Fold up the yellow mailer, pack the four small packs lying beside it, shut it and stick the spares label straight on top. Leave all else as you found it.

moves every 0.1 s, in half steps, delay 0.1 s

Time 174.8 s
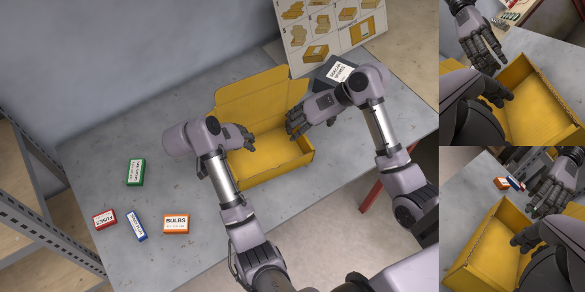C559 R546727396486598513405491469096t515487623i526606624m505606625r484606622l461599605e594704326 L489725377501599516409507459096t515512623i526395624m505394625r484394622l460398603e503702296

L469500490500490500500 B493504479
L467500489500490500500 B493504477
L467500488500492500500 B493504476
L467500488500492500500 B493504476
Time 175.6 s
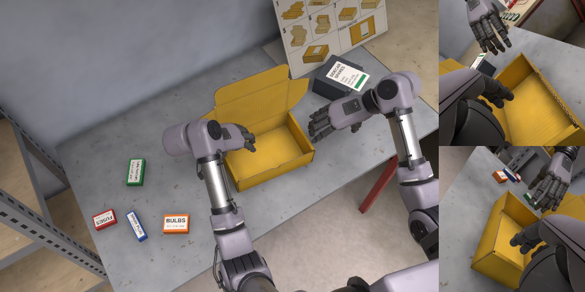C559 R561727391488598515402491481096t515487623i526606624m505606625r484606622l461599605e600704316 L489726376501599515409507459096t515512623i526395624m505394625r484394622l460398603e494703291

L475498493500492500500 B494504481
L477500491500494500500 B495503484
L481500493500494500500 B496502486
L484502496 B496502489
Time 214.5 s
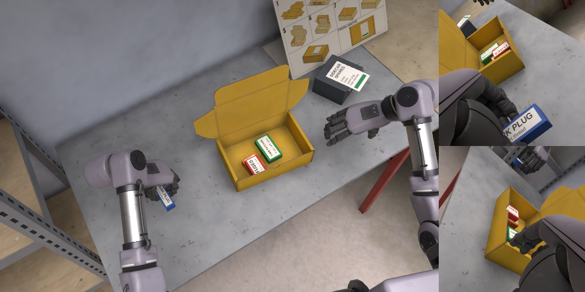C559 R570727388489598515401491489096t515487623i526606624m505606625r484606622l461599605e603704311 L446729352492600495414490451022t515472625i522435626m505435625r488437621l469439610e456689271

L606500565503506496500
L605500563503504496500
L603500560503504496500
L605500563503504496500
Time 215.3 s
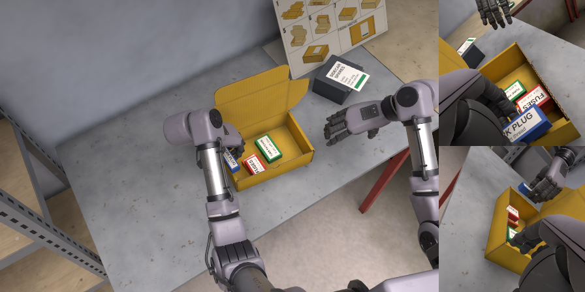C559 R570727388489598516401491489096t515487623i526606624m505606625r484606622l461599605e603704311 L492729380497600498410497457022t515472625i522435626m505435625r488437621l469439610e499698302

L603500562503504496500
L597506560503506496500
L590514553
L554546532
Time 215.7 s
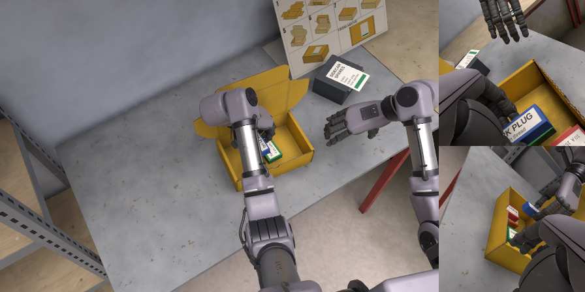C559 R570727388489598516401491489096t515487623i526606624m505606625r484606622l461599605e603704311 L511730391499600499409499460022t515472625i522435626m505435625r488436622l469439610e511694310

L521574511
L498578498
L496560497
L498532500
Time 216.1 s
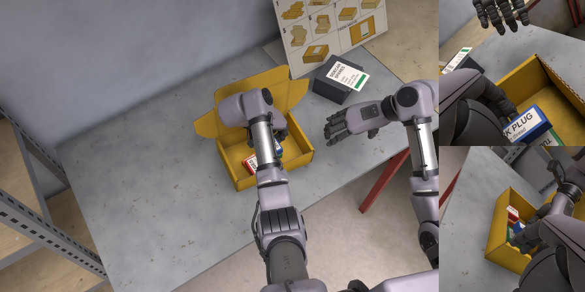C559 R570727388489598515401491489096t515487623i526606624m505606625r484606622l461599605e603704311 L518743395500600499408499460022t515472625i522435626m505435625r488436622l469439610e515692312

hold
L498502500
hold
hold
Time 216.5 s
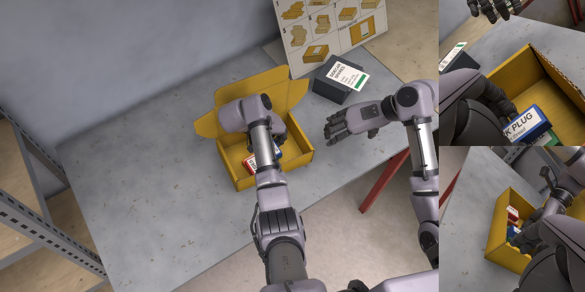C559 R570727388489598515401491489096t515487623i526606624m505606625r484606622l461599605e603704311 L518746396500600500408500460022t515472625i522435626m505435625r488436622l469439610e515693312

hold
L498500500t500494499i500504499m500501500
L500498500t500499500i500501500m500501500r500501500
L500496500t500501500i500499500m500499500r500499500l500499500
L500488500
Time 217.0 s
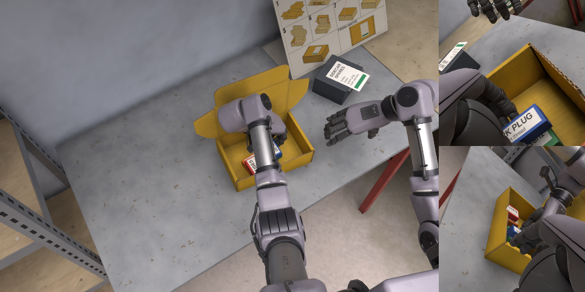C559 R570727388489598515401491489096t515487623i526606624m505606625r484606622l461599605e603704311 L518746396499600500408499460023t515473625i522435626m505435625r488436622l469439610e515693312

L500452500t500501500i500499500m500498500r500498500l500498500
R500498500500500502500 L498414500502502498500i500499500r500498500l500498500
R504490501501496508500 L487402488507506491500t500504500i500495500m500496500r500495500l499495500
R508480501504490519500 L474416470515512482500t500506500i501493500m500492500r499492500l498490500
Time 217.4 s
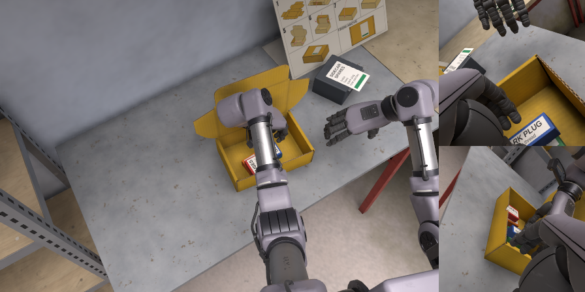C559 R570727388489598515401490489096t515487623i526606624m505606625r484606622l461599605e603704311 L517736396500600501408500460026t515474625i522434626m505433625r488434622l469438610e515693312

R512470500504486531500 L458436452526520471500t500508499i501491499m500490500r499490500l498489500
R514462498505482539500 L448450440533524462500t500509499i501491499m500489500r499490500l498488500
R516456498505480541500 L440454433536528458500m500494500l498491499
R516456500506478543500 L440454433536528456500
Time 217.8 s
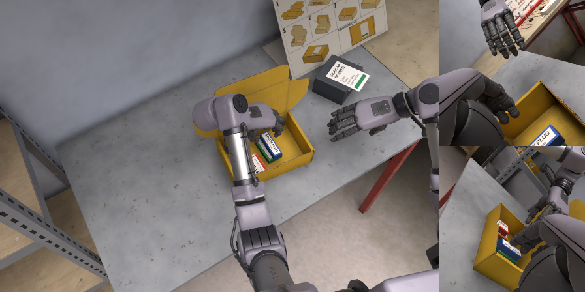C559 R571721388469594516406473479096t515487623i526606624m505606625r484606622l461599605e616705313 L511722388518597516406522473044t515483624i523424625m505423625r487424622l466425610e502699303

R514456502506480543500 L442454436538528457500
R516460502505482541500 L446458440536526460500l500499500
R510474501502488527500 L463474461522516473500
L486490486508506487500
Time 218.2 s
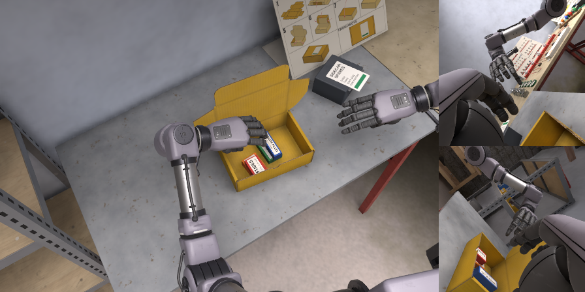C559 R573711388439578513424446464096t515487623i526606624m505606625r484606622l461599605e634703317 L499711374551579534415553504051t515486624i523421625m505420625r486420622l465419609e473697285

hold
hold
L498500500
hold
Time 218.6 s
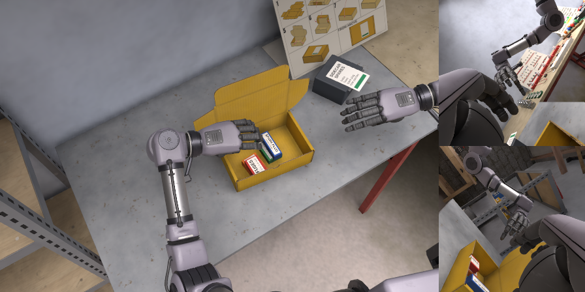C559 R574710388437577512425445463096t515487623i526606624m505606625r484606622l461599605e634703317 L499710374554577535417556505051t515487624i523421625m505420625r486420622l465419609e472697285

hold
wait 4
Lt500502501i500497501m500504499
Lt500509501i501489502m500520489r501511496l501506500
Lt500518500i502483501m500533470r502531480l505524494
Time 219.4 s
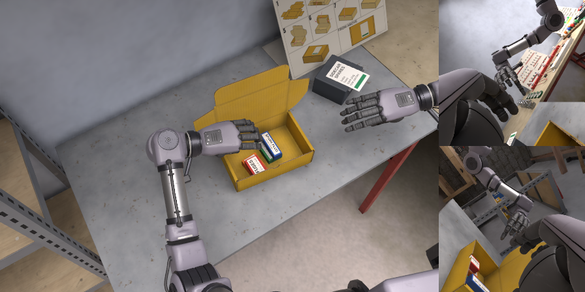C559 R573710388437577512425445463096t515487623i526606624m505606625r484606622l461599605e634703317 L499710374554577535417556505052t515488625i524418626m505423624r486421622l465420609e472697285

Lt500521498i502482499m500529461r502536460l508541474
Lt500517498i501486498m500515464r501525452l506534458
Lm500505482l503516462
Lm500502493
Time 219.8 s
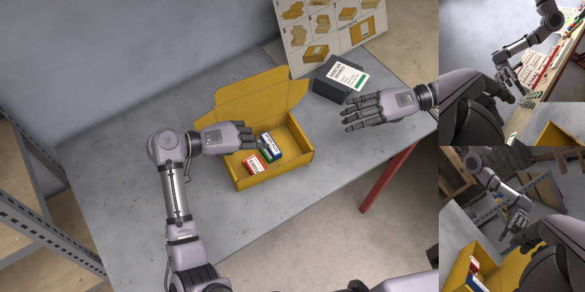C559 R573710388437577512425445463096t515487623i526606624m505606625r484606622l461599605e634703317 L499710374554577535417556505067t515509624i526398625m505456584r489459582l473461583e472697284

Lm500500496r500500495l500501493
Ll500500496
Ll500499497
hold
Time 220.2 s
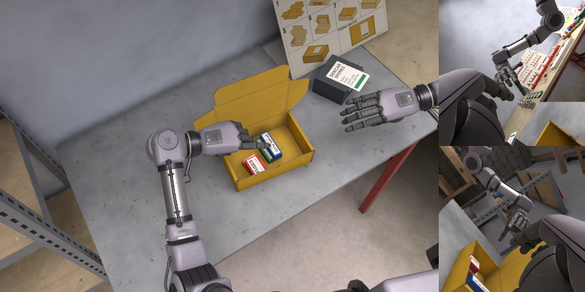C559 R573710388437577512425445463096t515487623i526606624m505606625r484606622l461599605e634703317 L499710373554577535417556505072t515513623i526395625m505457575r489460566l473463561e472697284

Rm500485500r501494501l500502499
Rm500457488r503469497l503486504
Ri500499500m500443464r505440474l510454498
Rm500459456r504444449l512441472
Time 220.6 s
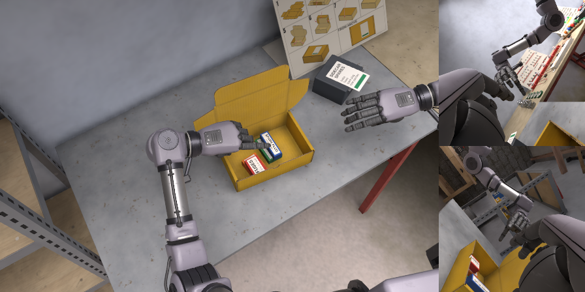C559 R573710388437577512425445463093t515487623i526606624m505586623r485594623l462595607e634703317 L499710374554577535417556505072t515513623i526395625m505457574r489460566l473462560e472697284

Rm500482467r502470453l508457452
Rl502487461
Rm500498493r500499492l499501481
Rm500500496r500500495l500501494
